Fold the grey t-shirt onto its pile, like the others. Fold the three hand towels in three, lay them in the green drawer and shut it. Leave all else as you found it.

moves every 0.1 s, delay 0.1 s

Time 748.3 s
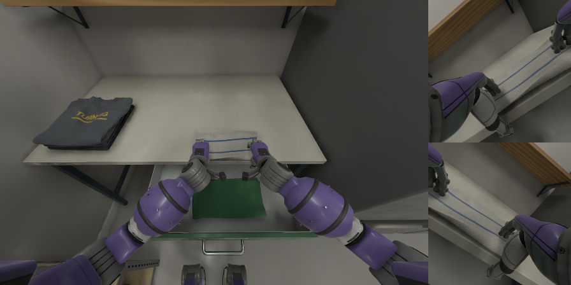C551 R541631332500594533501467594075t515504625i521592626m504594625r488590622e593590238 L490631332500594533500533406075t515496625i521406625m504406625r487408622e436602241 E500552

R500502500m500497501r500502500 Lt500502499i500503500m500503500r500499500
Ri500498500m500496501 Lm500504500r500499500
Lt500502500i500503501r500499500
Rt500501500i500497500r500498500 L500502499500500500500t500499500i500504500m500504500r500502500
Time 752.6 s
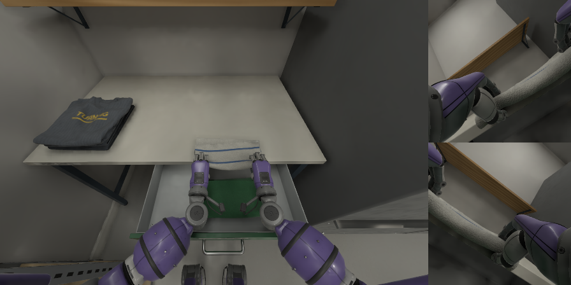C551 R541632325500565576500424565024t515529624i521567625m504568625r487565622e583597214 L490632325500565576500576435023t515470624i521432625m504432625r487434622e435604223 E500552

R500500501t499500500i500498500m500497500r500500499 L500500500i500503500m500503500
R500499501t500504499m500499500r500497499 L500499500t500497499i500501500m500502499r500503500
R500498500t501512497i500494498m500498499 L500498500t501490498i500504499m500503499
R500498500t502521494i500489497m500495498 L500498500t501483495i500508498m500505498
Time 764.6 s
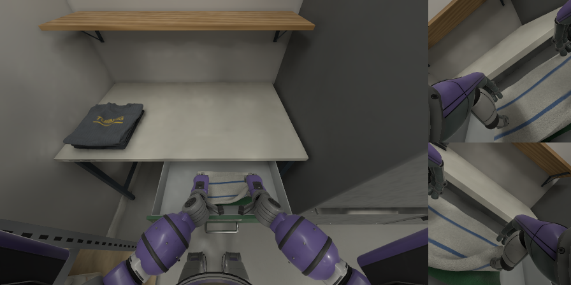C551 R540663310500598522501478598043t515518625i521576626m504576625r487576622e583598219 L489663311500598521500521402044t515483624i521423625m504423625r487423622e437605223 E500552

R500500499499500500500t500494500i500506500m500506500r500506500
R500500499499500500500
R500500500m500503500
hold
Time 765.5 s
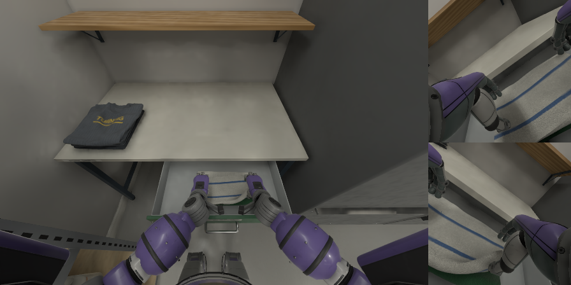C551 R540663310500598520501480598060t515509625i521584626m504584625r487584622e584597219 L489663310500598521500521402055t514488624i521418625m504418625r487417622e437605223 E500552

R500500498499500500500t500495500i500505500m500505500r500505500
R500499499499500500500
R500499498499500500500t500495500i500505500m500505500r500505500
R500499498499500500500
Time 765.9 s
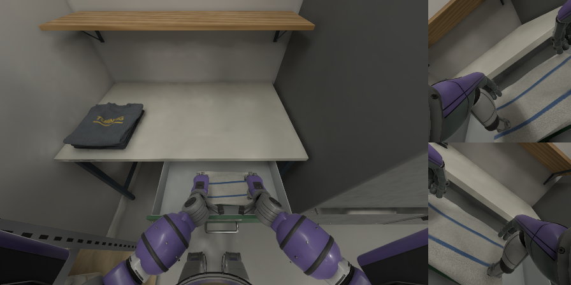C551 R540663309500598518501482598070t515505625i521589626m504589625r487590622e584597220 L489663310500598521500521402055t514488624i521418625m504418625r487417622e437605223 E500552

R500500498499500500500t500495500i500505500m500505500r500505500
R500500498499500500500
R500500498499500500500t501495500i500505500m500504500r500504500
R500499498498500500500i500504500m500504500r500504500
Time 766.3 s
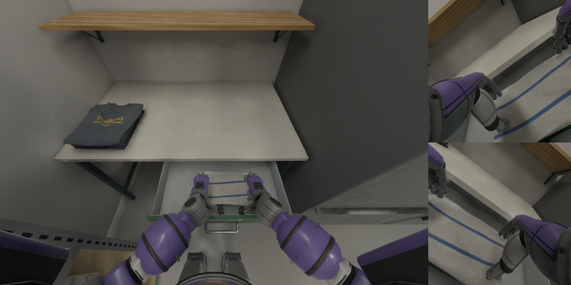C551 R540663308500599517501483599080t514499625i521594626m504594625r487595622e585597220 L489663310500598521500521402055t514488624i521418625m504418625r487417622e437605223 E500552

Rt500496500i500504500m500504500r500504500
R500499499t500497500i500503500m500504500r500504500
R500500499499500500500t500496500i500504500m500504500r500504500
R500499498
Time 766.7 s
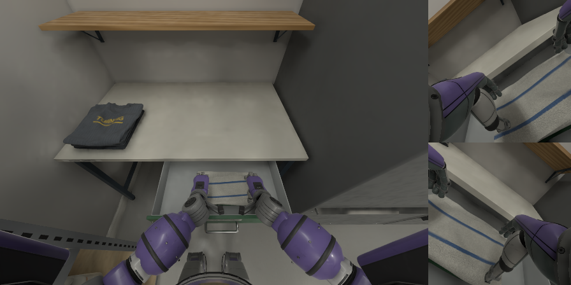C551 R540663307500599515501485599090t515495625i521599626m504599625r487599622e585596220 L489663310500598520500520402055t514488624i521418625m504418625r487417622e437605223 E500552

R500499499
hold
hold
R502482499502500500500t500502500i500498500m500498500r500498500 L500486501t501503500i500498500m500498500r500498500
R504465499505500500500t500504500m500496500r500496500 L500473502501500500500t501502500
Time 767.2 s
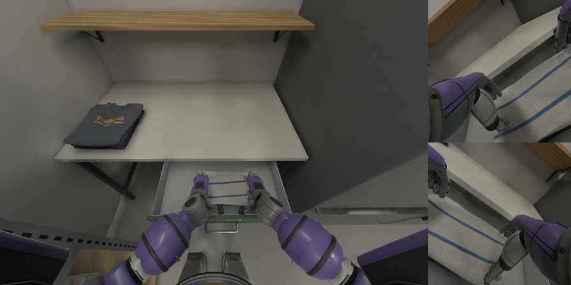C551 R540662307500599515501485599094t515493624i521602626m504601625r487602622e586596220 L489663310500598521500521402055t514488624i521418625m504418625r487417622e437605223 E500552

R506458497507500500500t500504500i500497500 L500467502502500500500t500504500i500496500m500496500r500496500
R506464496506500500500i500499500m500499500r500495500e516489491 L500471501503500500500t500502500i500498500m500498500r500498500
R506472496506500500500t500513502i500493501m500497500e513490492 L500474502t500504500i500496500m500496500r500496500
R507482496506500500500t500504500i500497500m500495500r500496500 L500478503502500500500t500502500i500498500m500498500r500498500
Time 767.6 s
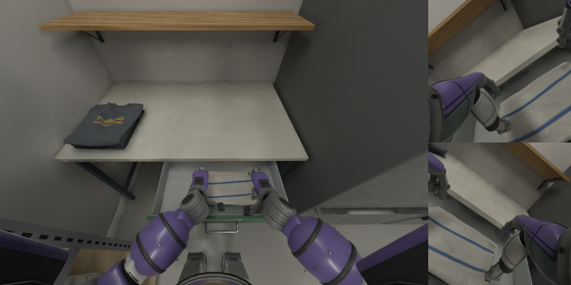C551 R542647306500597523501477597086t515497625i521598626m504597625r487597622e591592216 L489651311500597523500523403061t515491624i521415626m504415625r487414622e436604223 E500552

R508490492507500500500r500496500 L500481504502500500500t500505500i500495500m500495500r500495500e497499504
R510497487507500500500t500498499i500497499m500495500r500496500 L500484503502500500500t500502500i500498500m500498500r500498500e497499504
R511501480507500500500t500501499i500498499m500495500r500495500 L499485504502500500500t500505500i500495500m500495500r500495500
R512502475507500500500t500503500i500495500m500495500r500495500 L500487505502500500500t500503500i500498500m500498500r500498500
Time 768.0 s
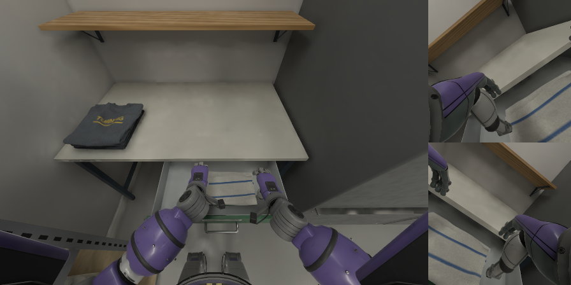C551 R545642303500595531501469595077t515502625i521594626m504592625r487592622e594588209 L489643312500597526500526403069t515495624i521411626m504411625r487410622e434604223 E500552

R513501469507500500500t500503500i500496500m500495500r500495500 L499488506502500500500t500505500i500496500m500495500r500495500
R513500467507500500500t500504500i500495500m500495500r500495500e496481460 L500489506502500500500t500503500m500498500r500498500
R512501466507500500500i500496500m500495500r500495500e492481460 L499490506502500500500t500505500i500496500m500496500r500496500
R511501467507500500500t500506500i500496500m500495500r500495500 L500491506502500500500t500503500
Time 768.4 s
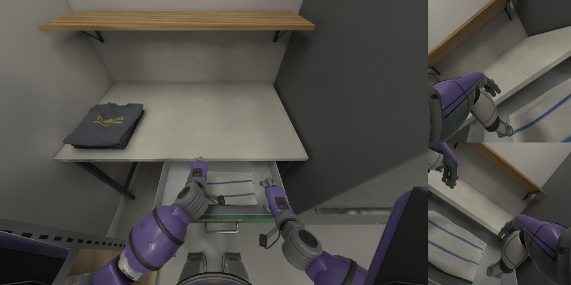C551 R550642292499591541501459591068t515505625i521588626m504586625r487586622e594582194 L489638315500596528500528404078t515500624i521407626m504406625r487406622e434604225 E500552

R510501470507501499500t500504500i500495500m500495500r500495500 L499492506502500500500t500504500i500496500m500496500r500496500
R508502472506501499500t500506500i500493500m500495500r500495500 L499494505502500500500
R506503476505500500500i500495500m500495500r500495500 L499494506502500500500t500503500i500497500m500496500r500497500
R505505478505500500500t500506500i500495500m500495500r500495500 L500494506t500502500i500498500r500497500
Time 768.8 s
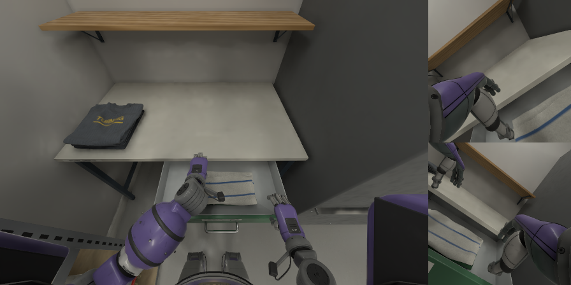C551 R554642280500587549501451587056t515510625i521583625m504580626r487580622e587575179 L489635317500595531500531405086t515504624i521402626m504403625r487402622e434604226 E500552

R504509480504500500500i500495500m500495500r500496500 L500495506501500500500t500502500i500498500m500497500
R503512481504500500500t500506500i500495500m500495500r500495500 L500496505t500502500i500497500m500497500r500497500
R503514482504500500500i500495500m500495500r500496500 L499496505501500500500t500502500
R502516483504500500500t500504500i500495500m500495500r500494500 L500496505t500502500i500498500m500498500r500497500
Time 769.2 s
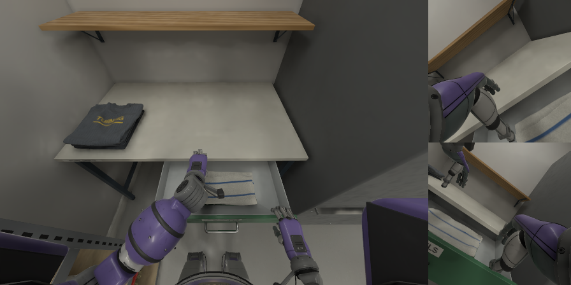C551 R556646271500584554501446584044t515516625i521576626m504574626r487575622e589571177 L489633320500595533500533405093t515507624i521399626m504399625r487399622e434604228 E500552

R502519484504500500500t500504500i500495500m500496500 L500496505501500500500
R502520487504500500500t500505500i500495500m500495500r500494500 L500497505t500502499i500498499m501498500r500498500
R501520491504500500500t500505500i500495500m500496500 L499497504501500500500
R501520493503500500500t500505500i500494500m500494500r500495500 L499498504m500498500r501498500
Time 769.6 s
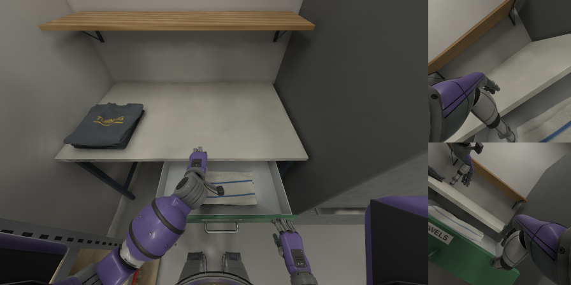C551 R557653265500581559501441581033t515521625i521570626m504568626r487568622e590573180 L489631322500594534500534406096t515509624i521398626m504397625r487396622e435604229 E500552

R500519497502500500500t500505500i500494500 L500498503
R500519499501500500500t500505500i500494500m500494500r500495500 L500499502i500496499
R500520501501500500500t500505500i500495500 L500499502t501501500i500495499m500499500
R501522501t500505500i500494500m500495500r500494500 L500499502i500496499
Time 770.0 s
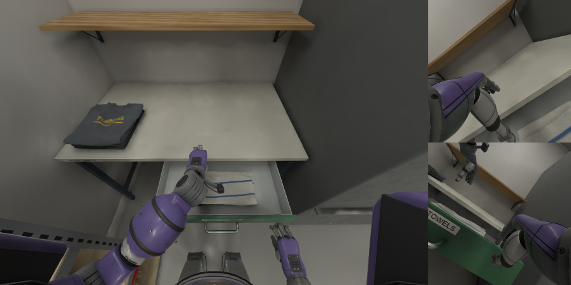C551 R557661264500578562501438578021t515527625i521563626m504562626r487563622e588579184 L488631323500594534500534406096t515510623i521399626m504396625r488394622e435604230 E500552

R500523502501500500500t499505500 L500499502i500498499m500499500r500499500
R500524503t499506500i500494500m500495500r500494500 Lm501500500r500501500
R500525505t500506500i500494500m500494500r500494500 Lt500501500i500499500m500499500r500499500
R500524506500500500500t500506500i500494500m500494500r500494500 L500500501
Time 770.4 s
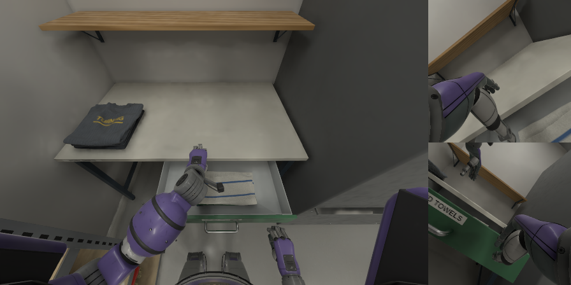C551 R557670264500577564501436577009t515533625i521557626m504557626r487557622e585585189 L488630324500594534500534406096t515511623i521396624m504395625r488394622e435604231 E500552

R500515504t500506500i500495500m500495500
Rt500506499
Rt500506498i500495498m500497499
Rt501513496i499492497m500496498
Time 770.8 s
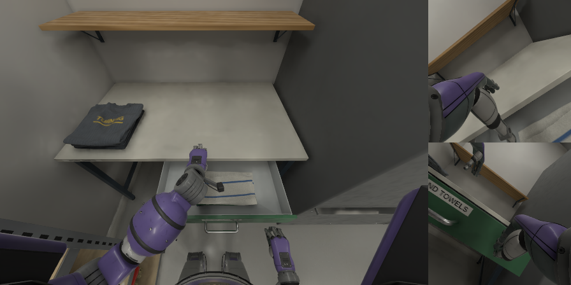C551 R557676266500577564501436577000t515540625i521552626m504551626r487551622e582590193 L488630324500594534500534406096t515512623i521394624m504394625r488393622e435604231 E500552

Rt502516494i499490496m500496497
Rt501508498i499495498m500499499
Rt501502499i500497499m501500500
R501500500t501501499
Ri500497499
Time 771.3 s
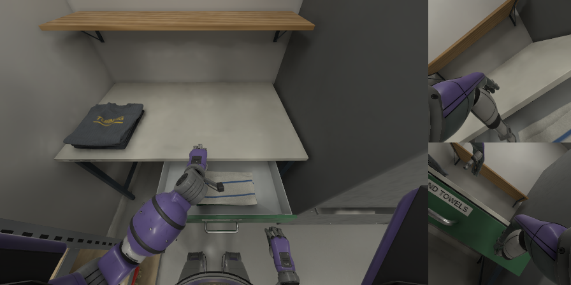C551 R557676266500577564501436577000t514542624i521551626m504550625r487551622e582590193 L488630324500594534500534406096t515512623i521395624m504394625r488393622e435604231 E500552

hold
hold
R500500506
R500500511
R500500513e496504502
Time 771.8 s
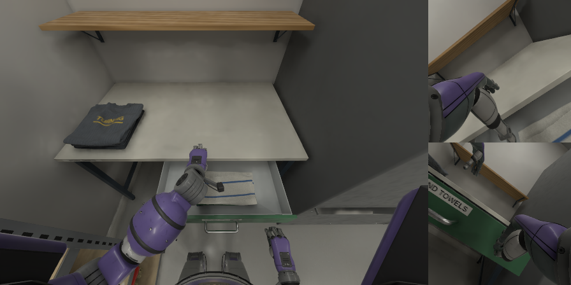C551 R557676267500577564501436577000t515541624i521551626m505550625r487551622e582590194 L488630324500594534500534406096t515512623i521395624m504394625r488393622e435604231 E500552

R499500511e496503501
R499500509e498502502
R500500510e500503505
R501501508 L500500500
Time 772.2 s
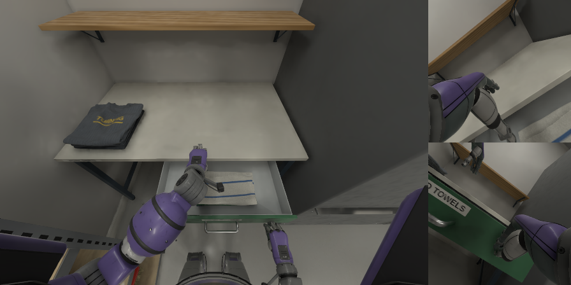C551 R557676271500577564501436577000t515541624i521551626m505550625r487551622e581591195 L488630324500594534500534406096t515512623i521395624m504394625r488393622e435604231 E500552

R500500509
R500499513
R500500518t500504499m499502501
R500500521
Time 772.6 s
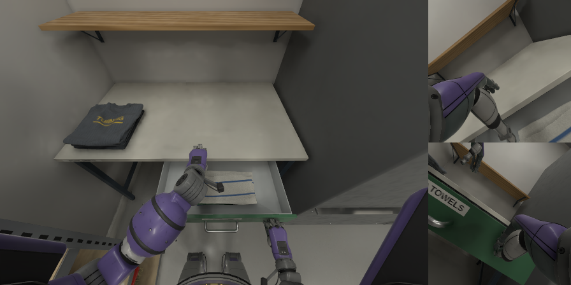C551 R557676275500577564501436577000t515540624i521551626m505546624r487551622e581592196 L488630324500594534500534406096t515512623i521395624m504394625r488393622e435605231 E500552

R501500523
R501500524
R501500525
R501499526
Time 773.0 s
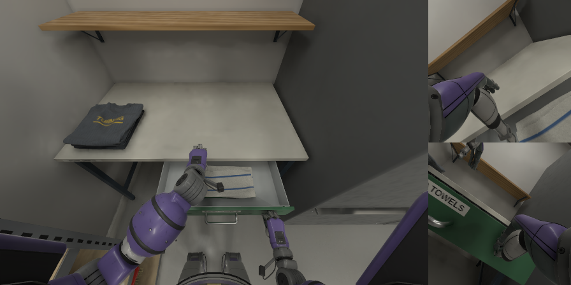C551 R557676283500577564501436577000t515540624i521551626m504546624r487551622e581594200 L488630324500594534500534406096t515512623i521395624m504394625r488393622e435604231 E500552

R501499528
R501500529m500503501
R501500530
R501499531i500497499
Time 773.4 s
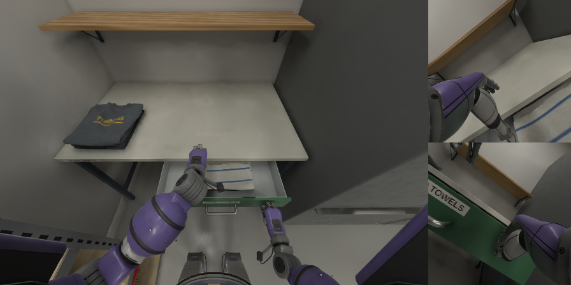C551 R557676293500577564501436577000t515540624i521551626m504546624r487551622e580596205 L488630324500594534500534406096t515512623i521395624m504394625r488393622e435604231 E500552

R501499531e494507516
R501499531
R501499532
R501500531
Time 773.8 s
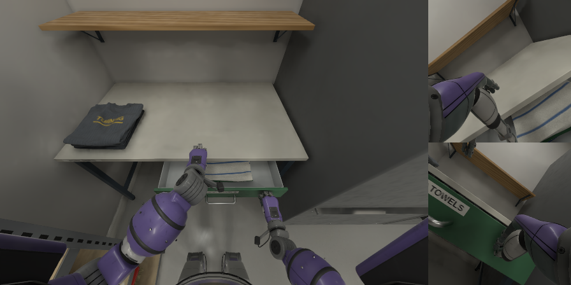C551 R557676304500577564501436577000t515540624i521550626m504546624r487551622e578599212 L488630324500594534500534406096t515512623i521395624m504394625r488393622e435604231 E500552

R501500530
R501500529
R501499529
R501499528
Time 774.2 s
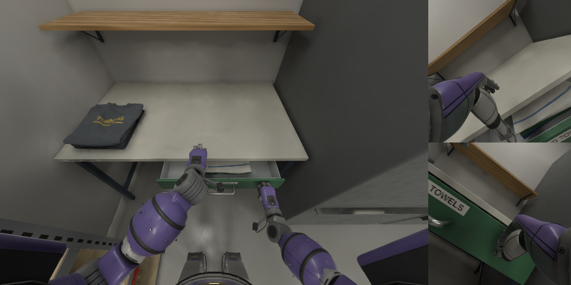C551 R557676316500577564501436577000t515540624i521550626m504547624r487551622e577601220 L488630324500594534500534406096t515512623i521395624m504394625r488393622e435604231 E500552

R501499526
R501499525
R500499523
R500500520
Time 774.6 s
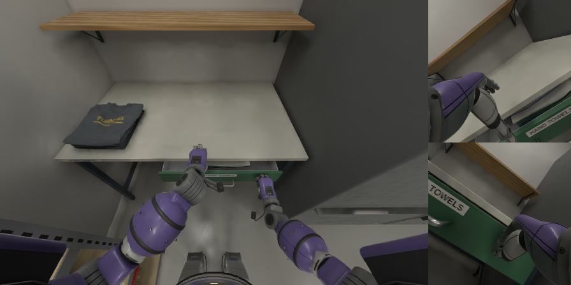C551 R557676326500577564501436577000t515540624i521550626m504546624r487551622e575602228 L488630324500594534500534406096t515512623i521395624m504394625r488393622e435604231 E500552

R500500518
R500499516t501505499
R501499514
R501499513
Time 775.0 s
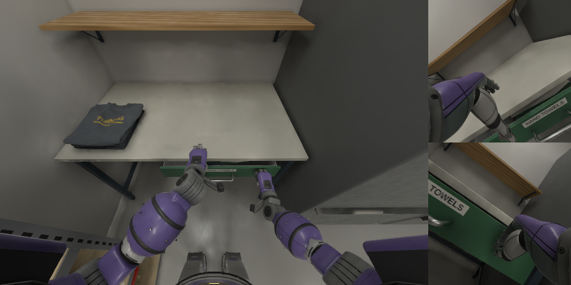C551 R557676332500577564501436577000t515541624i521551626m504547624r487551622e574602234 L488630324500594534500534406096t515512623i521395624m504394625r488393622e435604231 E500552

R500500512
R500500511i499497499
R500500509t500504499
R500499506
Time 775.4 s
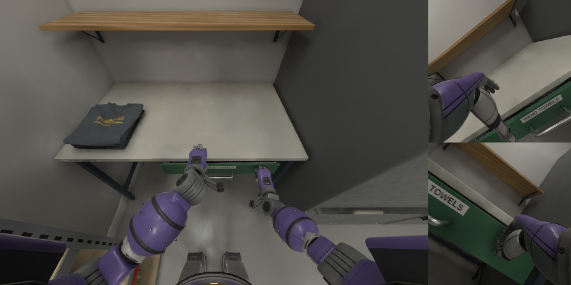C551 R557676336500577564501436577000t515541624i521551626m504547624r487551622e573602238 L488630324500594534500534406096t515512623i521395624m504394625r488393622e435604231 E500552

hold
Rt500503499i500497499
hold
hold
hold
hold
hold
hold
hold
Rt501504499
hold
hold
hold
hold
hold
hold
Rt500503499
hold
hold
hold
Rt500504499
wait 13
R500500504
R500500506
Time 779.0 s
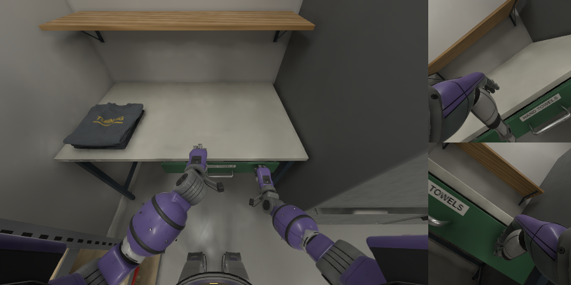C551 R557676338500577564501436577000t515541625i521551626m504547624r487551622e572602239 L488630324500594534500534406096t515512623i521395624m504394625r488393622e435604231 E500552

R500500507
R500499507
R500499507
R500500508
